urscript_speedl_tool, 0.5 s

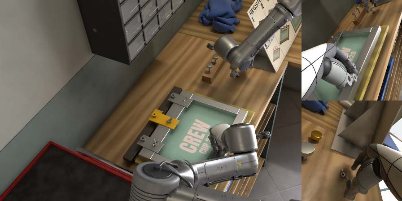R 253 1090 1145, 0 100 0, 76 0 65, 16, tips 16 28 122, 18 73 123, 7 47 80, -11 43 72. L 136 1049 734, 0 100 1, 36 1 -93, 0, tips 18 -46 132, 24 -56 134, 6 -58 134, -11 -61 131. Base. Camera 1926, -8 73 68, 99 11 0

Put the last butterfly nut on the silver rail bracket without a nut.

speedl(in_tool([0.019, 0.005, 0.042, 0.00, 0.00, 0.45]), a=5) # right
rq_move(235) # right
set_thumb([-0.001, 0.001, 0.000]) # right
set_index([-0.001, -0.002, 0.001]) # right
set_middle([0.000, 0.000, 0.001]) # right
set_ring([0.000, 0.000, 0.000]) # right
speedl(in_tool([0.000, 0.000, 0.000, 0.00, 0.00, 0.00]), a=5) # left
rq_move(255) # left
set_thumb([0.000, 0.001, 0.000]) # left
set_index([0.000, 0.000, -0.001]) # left
set_middle([0.000, -0.002, 0.002]) # left
set_ring([0.000, 0.000, 0.000]) # left
set_base([0.000, 0.000, 0.000])
